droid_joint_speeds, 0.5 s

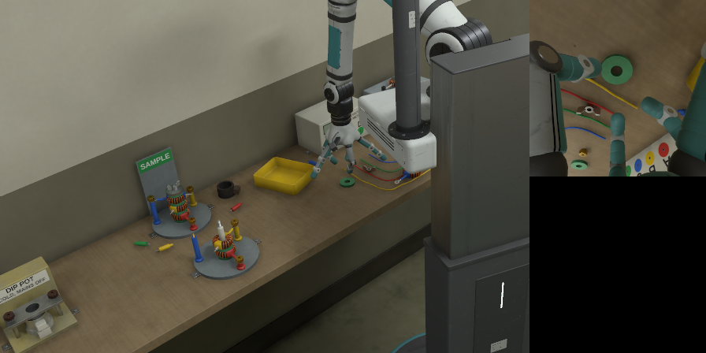R joints -25 51 120 2 9 24, 426 170 70, 0 0 -100, 100 -1 0, 58, tips 0 -39 141, 113 -36 129, 21 29 137, -21 29 138, -113 -37 129. Torso joints 877. Base. Camera -1180 730 1078, 84 -16 -51, -27 -95 -14

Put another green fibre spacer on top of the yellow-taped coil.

[0.02, 0.03, -0.02, -0.02, -0.01, -0.02, 0.64, 0.000, 0.011, -0.012, 0.002, -0.001, -0.003, 0.002, 0.002, 0.002, 0.000, 0.000, 0.000, 0.000, 0.000, -0.003, 0.000, 0.000, 0.000, 0.000]
